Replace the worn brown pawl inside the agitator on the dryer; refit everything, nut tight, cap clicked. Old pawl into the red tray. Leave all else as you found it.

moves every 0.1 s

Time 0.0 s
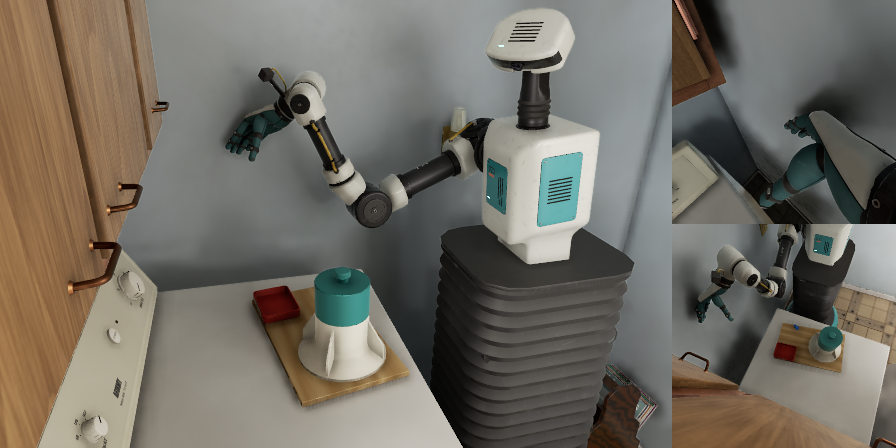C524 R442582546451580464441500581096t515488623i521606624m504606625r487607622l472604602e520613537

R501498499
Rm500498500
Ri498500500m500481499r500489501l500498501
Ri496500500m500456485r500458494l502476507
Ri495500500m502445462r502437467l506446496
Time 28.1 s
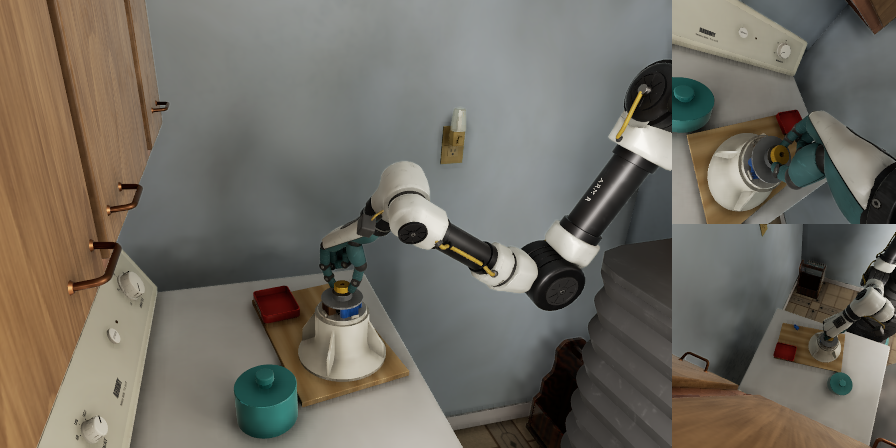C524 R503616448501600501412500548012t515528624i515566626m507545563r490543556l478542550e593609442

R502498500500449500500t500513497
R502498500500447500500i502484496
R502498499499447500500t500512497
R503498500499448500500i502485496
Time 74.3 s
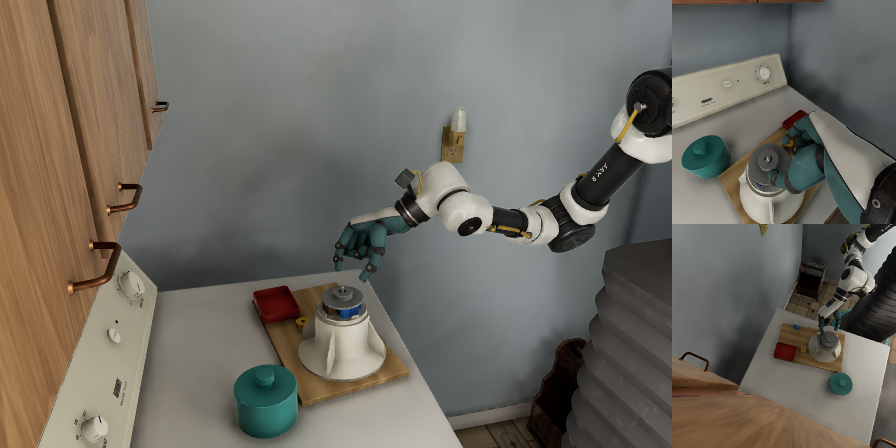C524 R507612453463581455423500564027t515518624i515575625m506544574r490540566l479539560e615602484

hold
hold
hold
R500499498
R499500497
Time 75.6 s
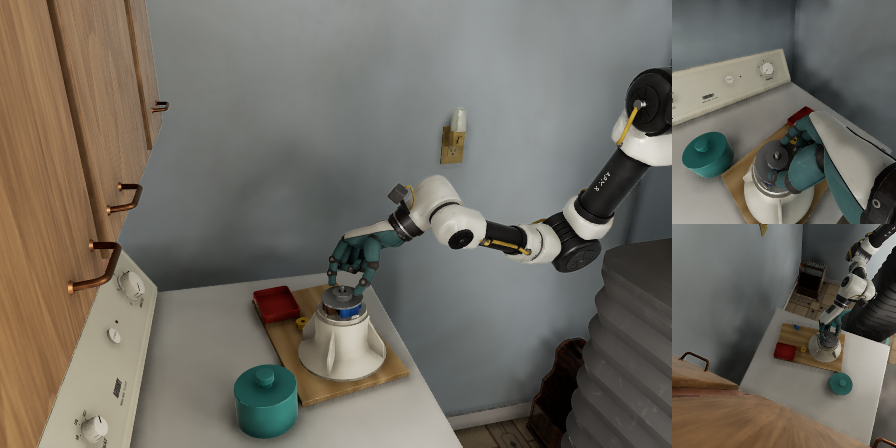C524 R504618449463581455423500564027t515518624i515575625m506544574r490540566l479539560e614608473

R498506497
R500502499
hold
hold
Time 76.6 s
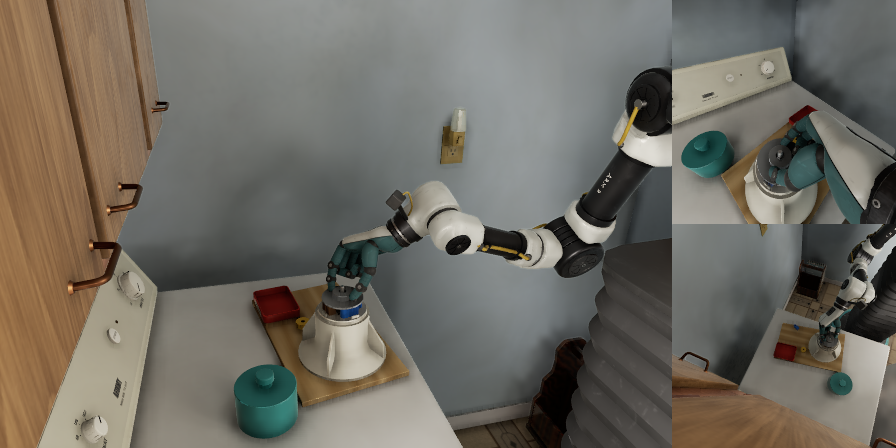C524 R503620448463581455423500564021t516522625i515572626m506544574r490540566l479539560e614609471

Ri500495500
Rt499502499i500497499
R500500499500500500500t499507498i500493498m500500498r500500499l500500499
Rt500512497i501488497m500500497r500500497l501500497
Rt500513497i501487497m500500497
Rt500513497m500500497r500500497l501501497
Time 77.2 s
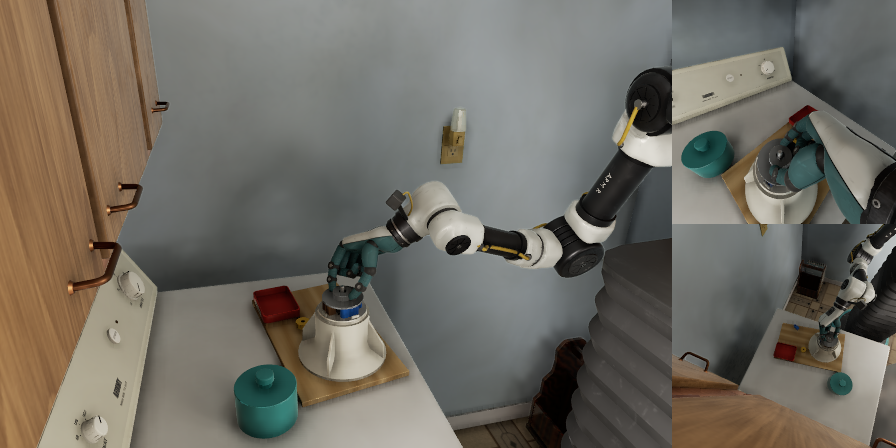C524 R503620448463581455423500564019t516523624i515570625m506544572r490540564l479539558e615609471

Rm500500497r500500497l501500497
Rm500500497l500500498
Rm500500497r499500497l500500498
R500498499
R500489499m500500497r500501497l500501498
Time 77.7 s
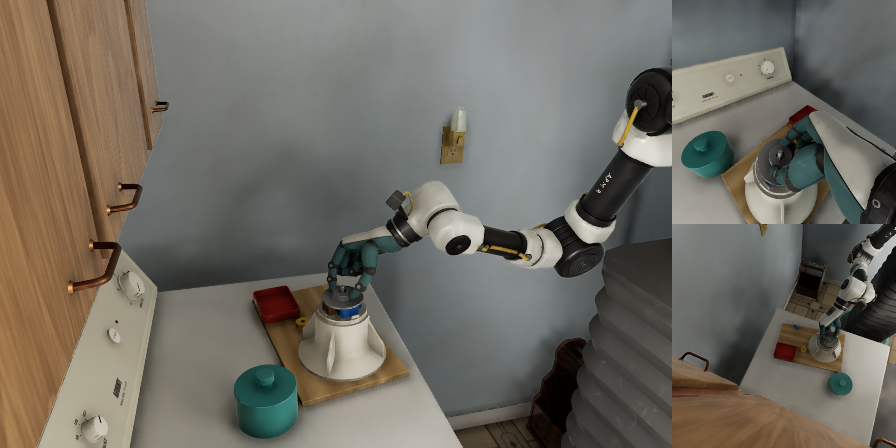C524 R503620448463581455423500564018t516524624i515570625m506544567r490540559l479540554e615609471

R500478498
R500472498t500508499i501491499m500500497r500501498l500501498
R501475496500499500500t501505499i501495499m500501498r499501499l500501499
R503482488500496500500m500501500r499501500
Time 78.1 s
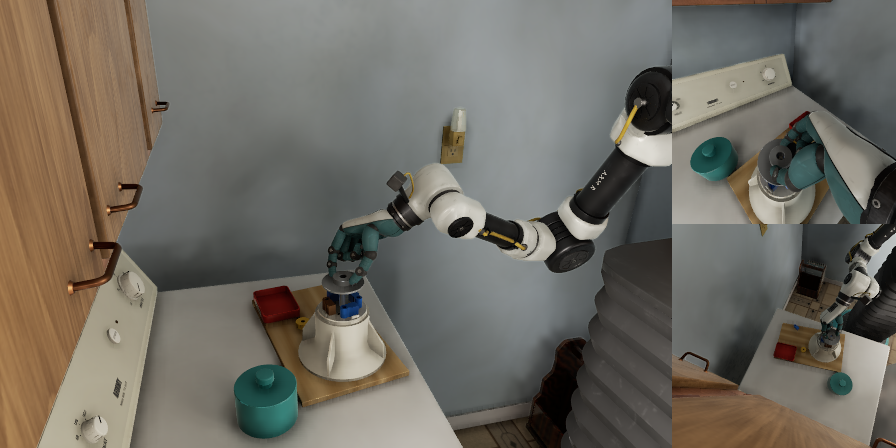C524 R503611448464581455422500563019t515523624i515570625m506544564r490541557l478541552e611608473

R505488477500494500500r500501501l500500501
R507496464500490500500m500500502
R508502455500486500500
R509509452500482500500
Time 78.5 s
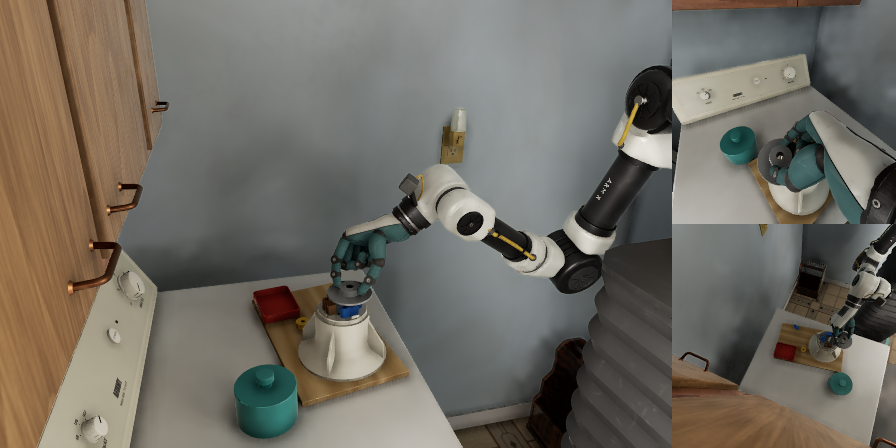C524 R506610436469581450415500553019t515523624i515570625m506545565r490542558l478541553e610612461

R509513454500481500500
R508516458500480500500
R507518461500480500500
R506520463500480501500t501506499i501494499r500500501
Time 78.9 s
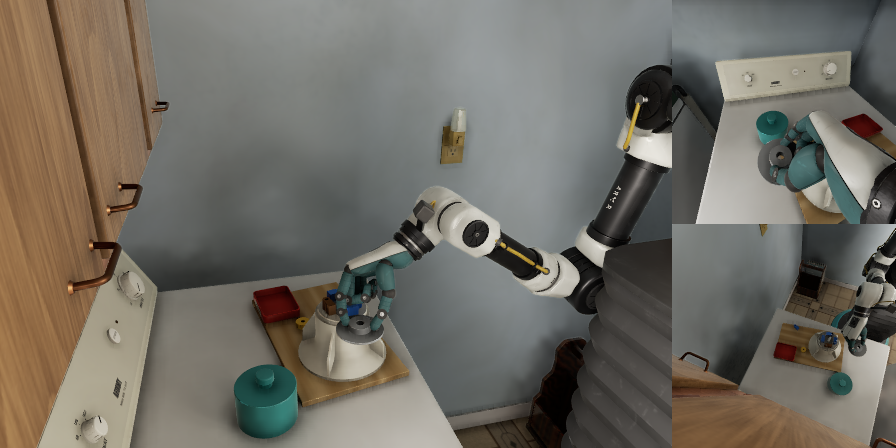C524 R510617417486581444403500525019t515523624i515570625m506545566r490542558l478541553e612614448

R506523465500481500500
R506525467499481500500t501507499i501493499
R506529469499481500500t501508499i501492499m500500499r500500499
R505535471500481500500t501510498i501490498m500500498r500501498l500501499
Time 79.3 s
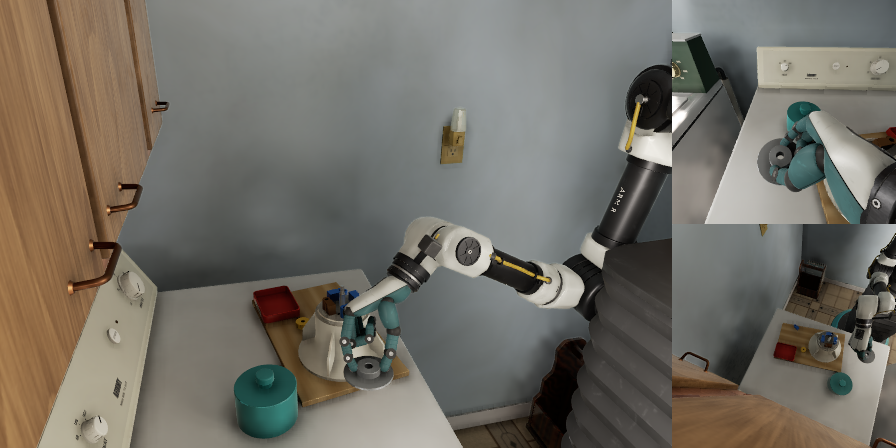C524 R513628404501581441400500499019t516523624i516570626m506545565r490542558l478541553e613615442

R504540474500481500500t501511498i501489497
R503544479500483500500t501512498i501488497l500501499
R502544486500485500500t501513497i501488497m500500499r499500499
R501536492500490501500l501500499
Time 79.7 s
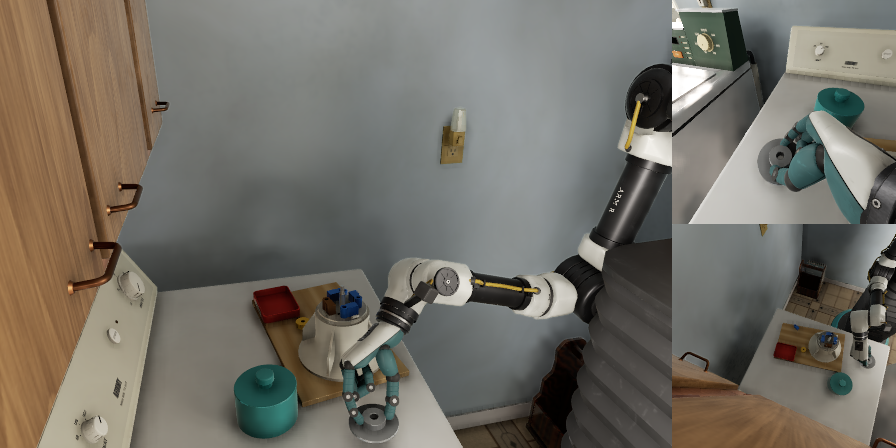C524 R514646396514581443403500477019t516524624i515570625m506545563r490543557l478542552e611614440

R501526497500494501500
R501514499
R501504499500499500500t501508498i501492498
Rt501505499i501495499
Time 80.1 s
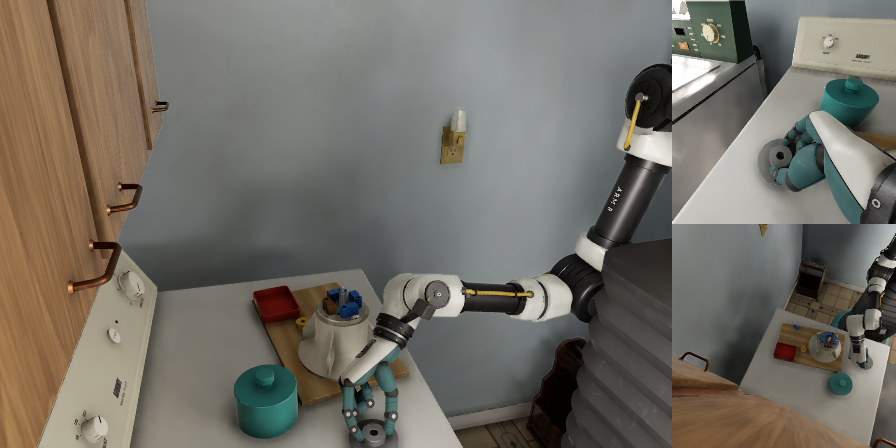C524 R514651396516581443404500473019t516523624i515570625m506545563r489543556l478542551e609614440

Rm500500501r500500501l500499501
Rm500500502l500499502
Rr500499502
hold
R501498500
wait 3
R501500500
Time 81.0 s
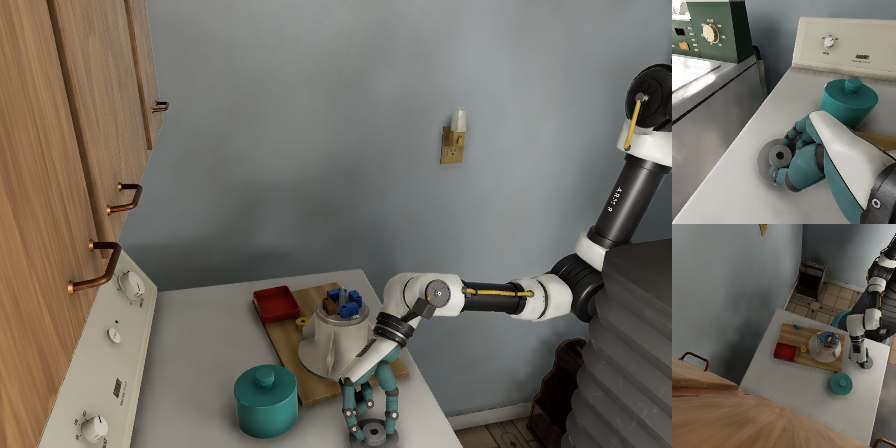C524 R514651396516581443404500473019t516523624i515570625m506545565r490542558l478541553e609614441

R501502500
R501503499
R501504499
hold
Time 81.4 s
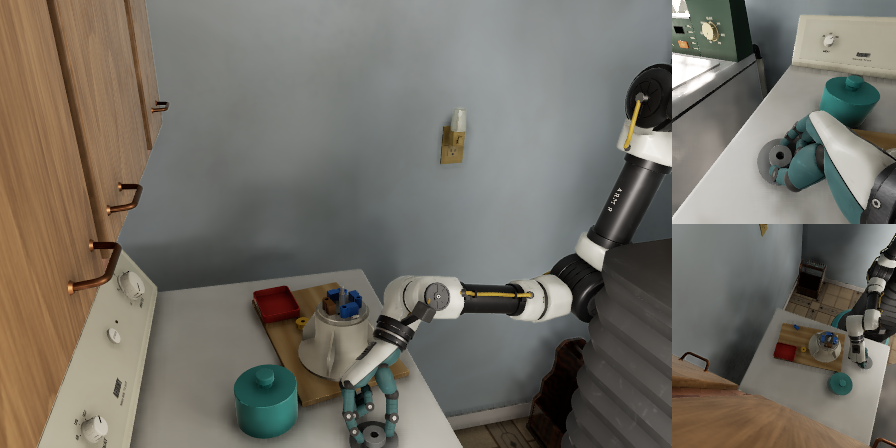C524 R514653396516581443404500473019t516523624i515570625m506545565r490542558l478541553e610614441

R501501499501500500500
hold
R501499499500500500500t499506499i500494499m500500501
Rt499507499i500493499l501500500
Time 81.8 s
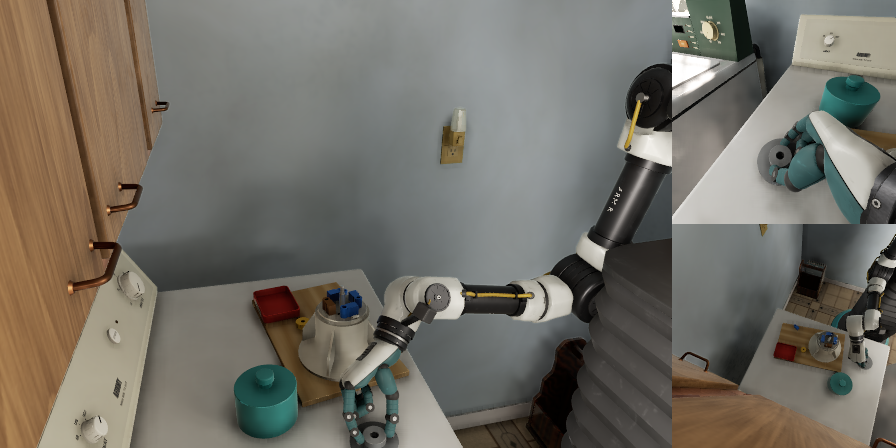C524 R515653396516581444404500473019t516523624i515570625m506545565r490542558l478541553e610614441

Rm501500500r500501499
Rt500507499i501493499m500500499
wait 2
Rt500505499i501495499
Rt500502500i500498500
Rt500499500i500501500
Rt500497500i500503500
Rt500496500i500504500
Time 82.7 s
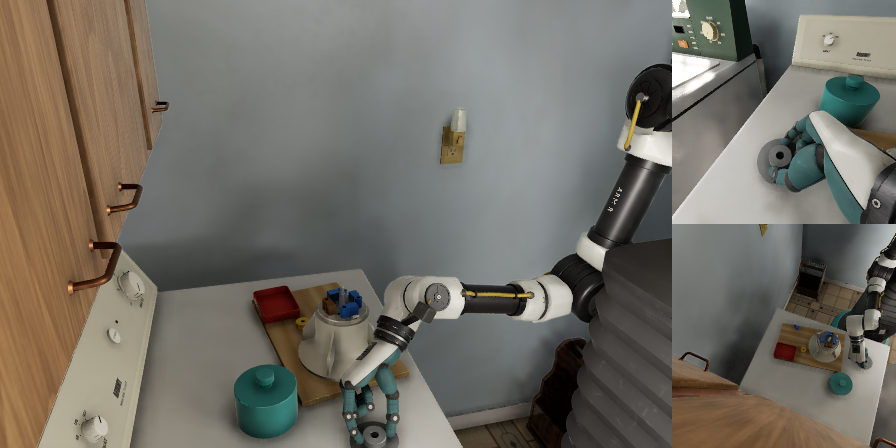C524 R515653396516581444404500473022t516521624i515572625m506545565r490543558l478541553e610614441

hold
Rt499497500i499503500
hold
Rt499498500i499503500
R500498499
R500497499t500498500i500502500
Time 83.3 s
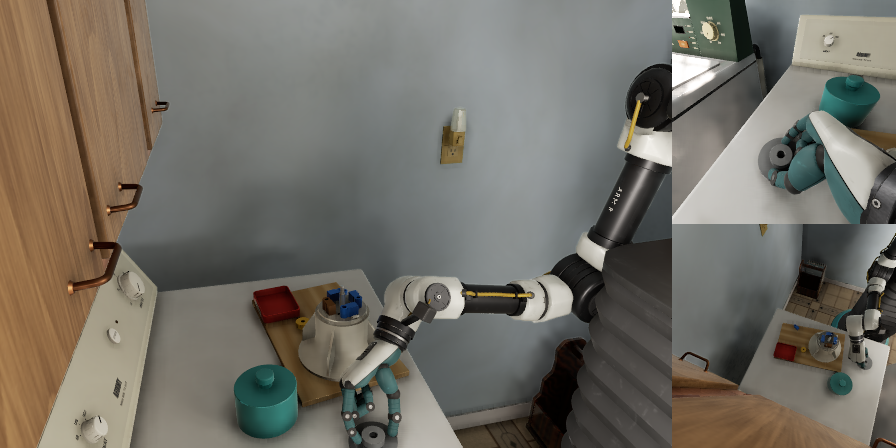C524 R515653396516581444404500473027t516518624i515576625m506545565r490543558l478541553e610614441

Rt500499500
R500497499t500501500m500500503r500500502l500500502
Ri500499500m500499505l501498503
R501498499m500499507r500497504l501498503
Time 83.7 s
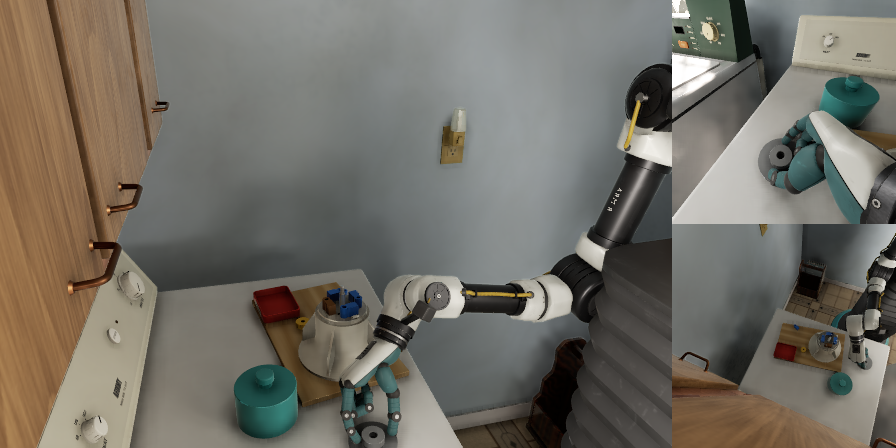C524 R514652396516581444404500473027t516518624i515576625m506544568r490542560l479540555e610614441

Rt499500500r500498504l501499503
R500492501500502500500m500500504r500500503l500499502
R499481505501504500500r500501503l500500502
R498469513501511500500m500500502r500500502l500500502
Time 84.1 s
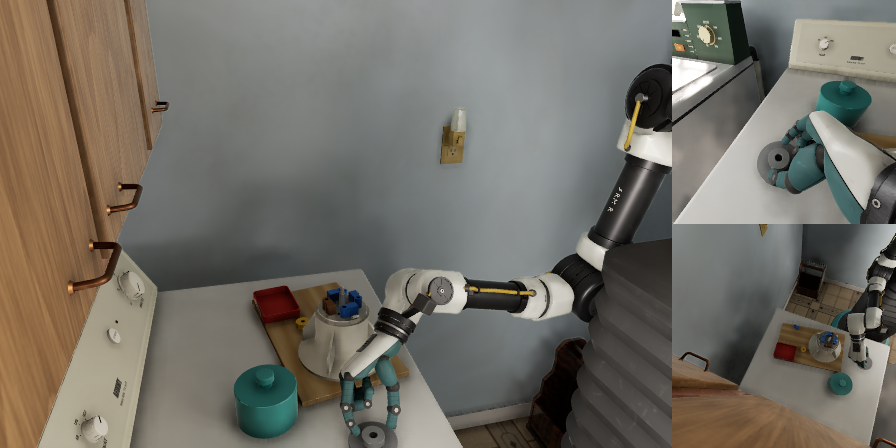C524 R514648398513581443403500477026t515518624i515576625m506543573r490541564l479539558e610614441

R495460521502519500500
R493459528504526500500r500499501
R492461530507530500500
R491466530509532499500r500500501
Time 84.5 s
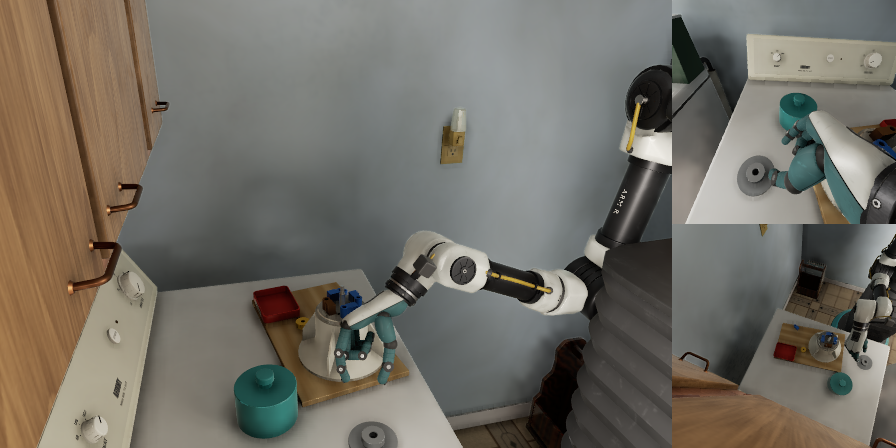C524 R510633409494585448401500513026t515518624i515576625m506543574r490540565l478539559e614615440

R490470528511531498500
R489473528513531496500
R489477528515530493500
R488479528516529491500
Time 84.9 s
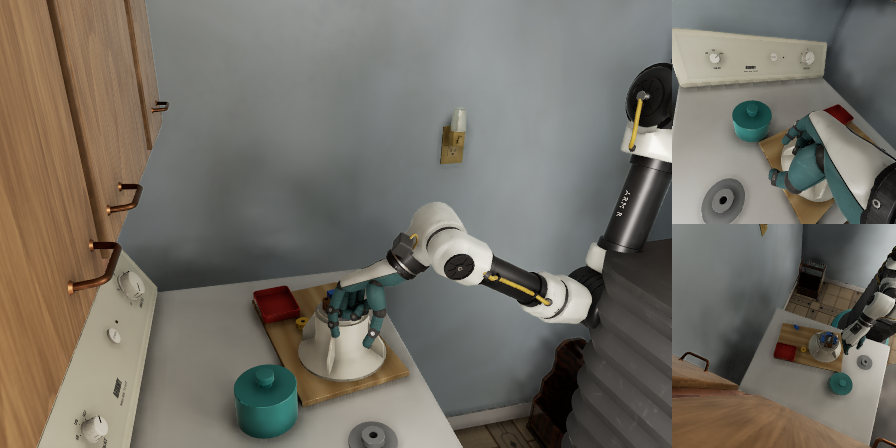C524 R506623422482593468414501552026t515518624i515576625m506543574r490540566l479539559e610614429

R488480527516528489500
R486481528516527487500
R485483530516525484500
R485486532514523484500
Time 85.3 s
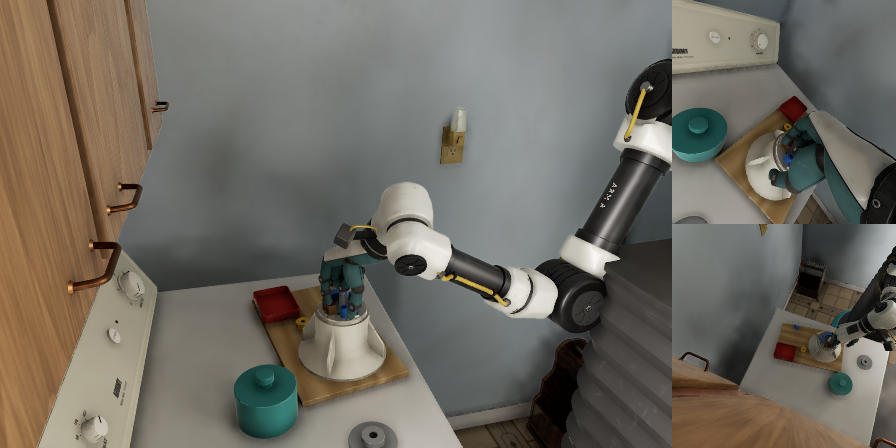C524 R500617434493600494438501579026t515518624i515576625m506543574r490540566l479539559e593607423

R486491531511520485500
R489497526509515488500
R492504517506510491500
R497506509504506494500
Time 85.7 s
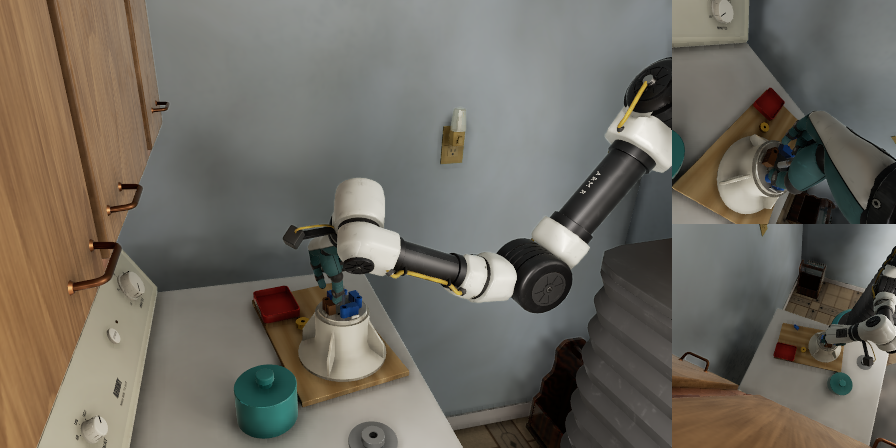C524 R497617444507600504453500588026t515518624i515576625m506543574r490540566l479539559e579600426

R500503503
hold
hold
hold
R501506499
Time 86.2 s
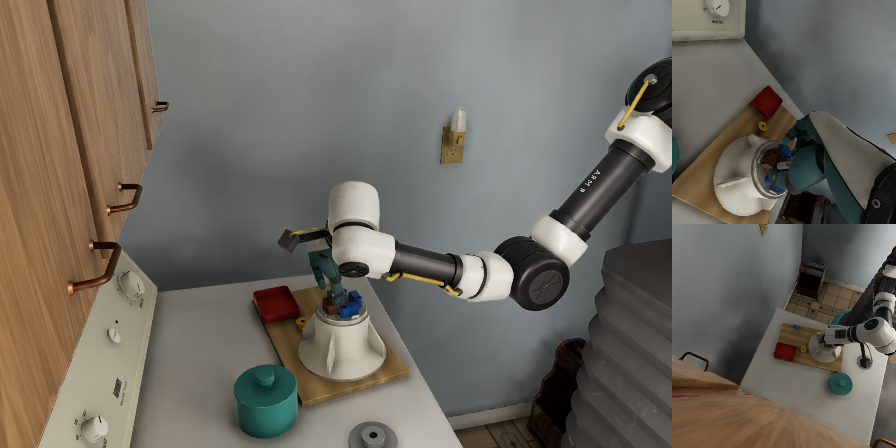C524 R496618445510599505456500590026t515518624i515576625m506543574r490540566l479539559e578599427

R501513499499501501500
R501514498
R501510499
hold
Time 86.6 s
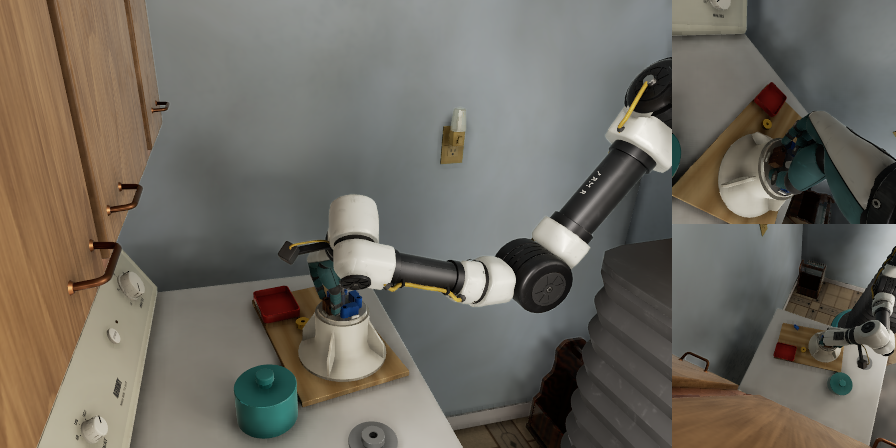C524 R496624445509599504456500590026t515518624i515576625m506543574r490540566l479539559e579600427

R501501499
hold
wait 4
R502497499
hold
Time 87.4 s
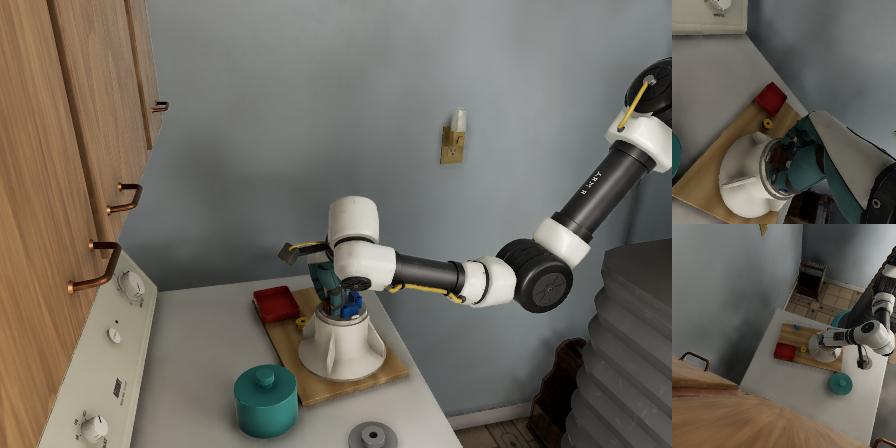C524 R496624444509600504456500590026t515518624i515576625m506543574r490540566l479539559e579600427

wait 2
Rt500505500i500495500
hold
Ri500495500
Rt500504500i500495500
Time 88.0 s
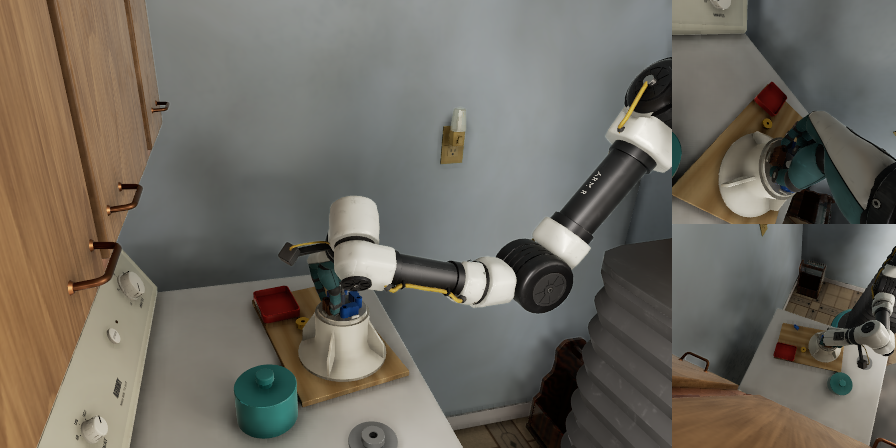C524 R496624444509600504456500590020t515522624i515572625m506543574r490540566l479539559e579600427

Rt500504500i500495500
Rt500504500i500499500
Rt500499500i500498500
Rt500504499i501493499m500500499r500500499
Rt501509498i502488497m500500497r500500497l501501498
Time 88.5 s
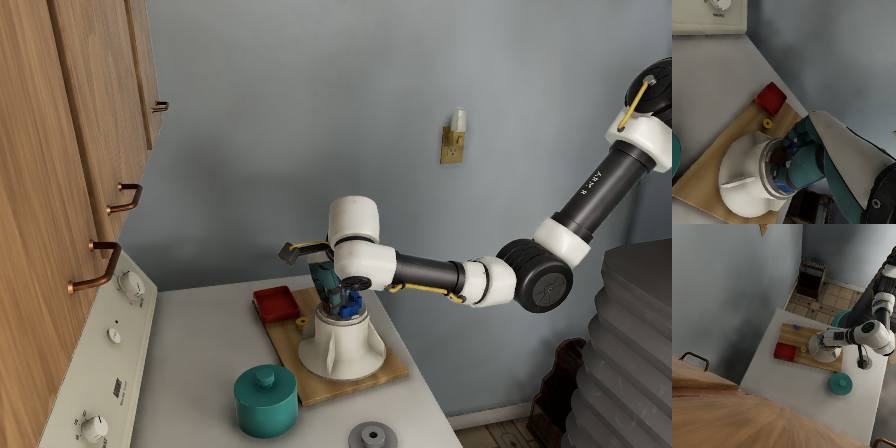C524 R496624444509600504456500590017t515525624i515569626m506543574r490540566l479539559e579600427

Rt501513497i502486496
Rm500500497r500500497l501501497
Rt501513497i501487497m500500497r500500497
Rm500500497l500500498
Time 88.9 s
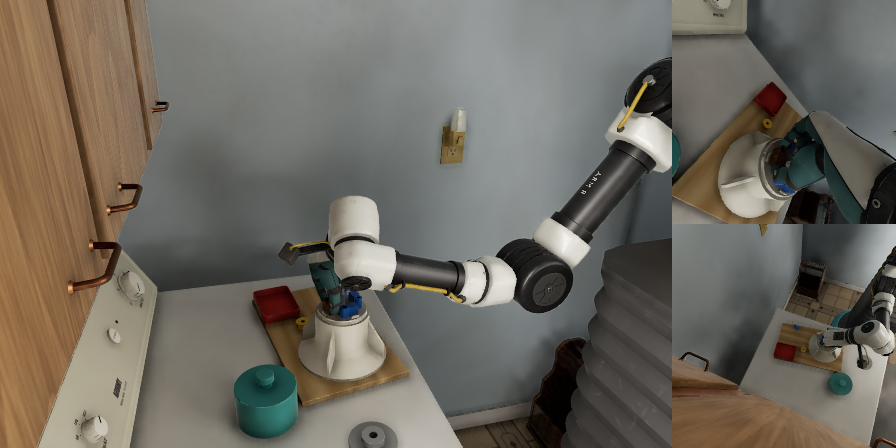C524 R496624445509599504456500590015t515526624i515568625m506543570r490541562l479540556e579600427

Rm500500497r500500497l500500498
Rm500500497l500500498
R501497500
R501489500t501512497i502486496m500500497r500501497l500501498
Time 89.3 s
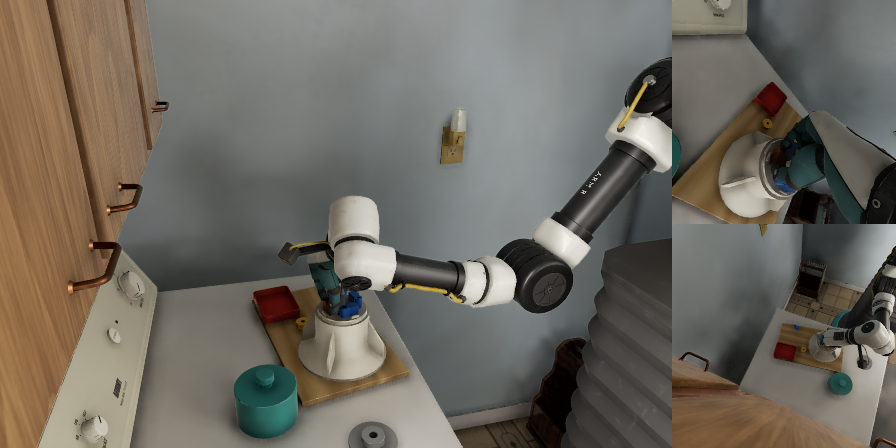C524 R496624444509600504456500590015t515526624i515568625m507543567r490540559l479540554e579600427

R501480500
R499475502
R497478506500498500500i502487497m500501498r500501499l500501499
R491486514500496500500
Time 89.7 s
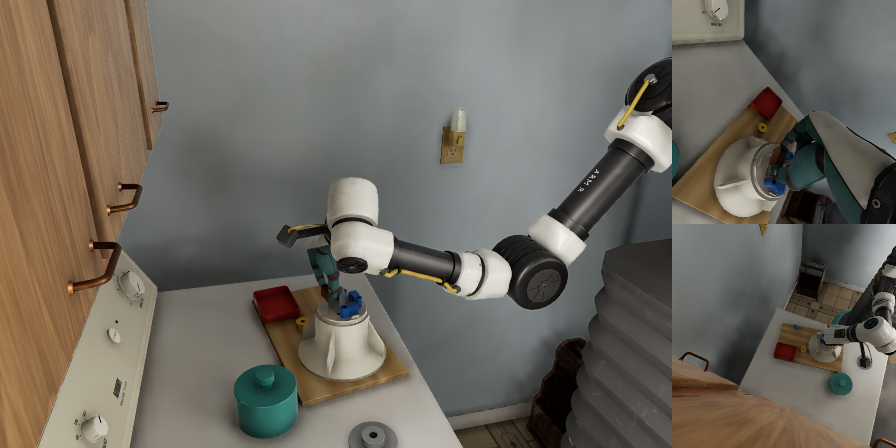C524 R495616446509600504455500590015t515526624i515567625m507544564r490541557l478541552e576598427

R485497523500494500500
R477508533500491500500m500501500r499501499
R472516539500487500500
R471523542500485500500
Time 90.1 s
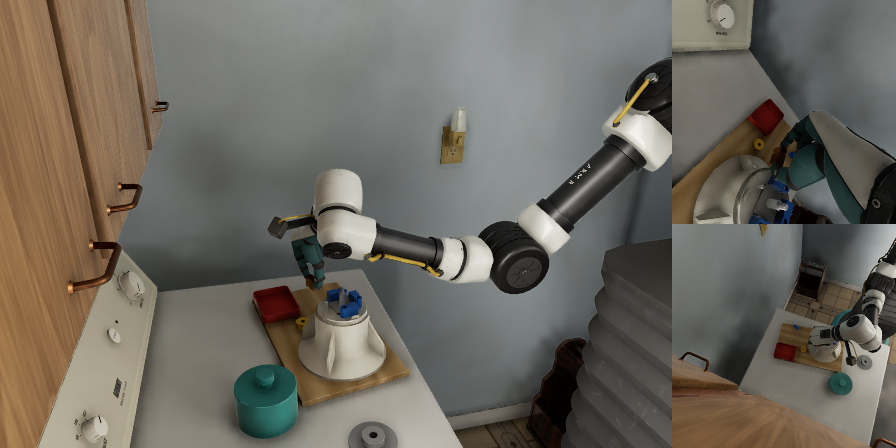C524 R487619458509599505445501584016t515526624i515568625m507545563r490543556l478542551e572596437

R472526541500484501500
R473529540500484501500
R473530539500484501500
R474531536500486501500
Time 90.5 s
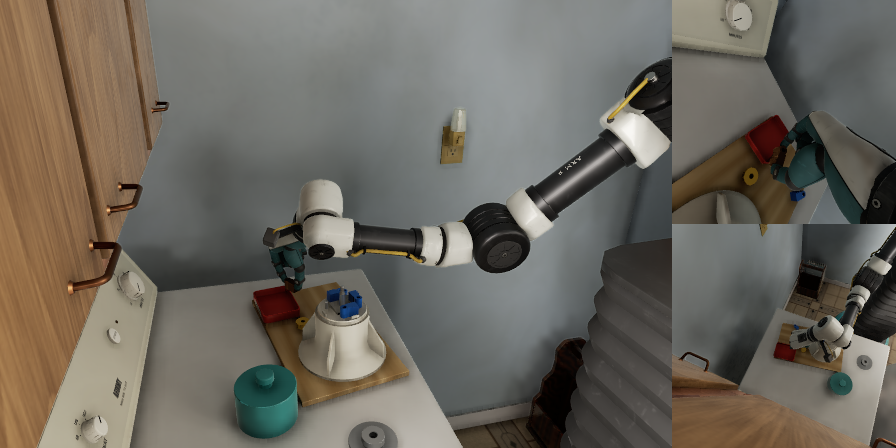C524 R475631474508599507428501570016t515526624i515568625m507545563r489543556l478542551e569592449

R477530532500488501500
R484525523500492501500
R491519514500495501500
R497510505
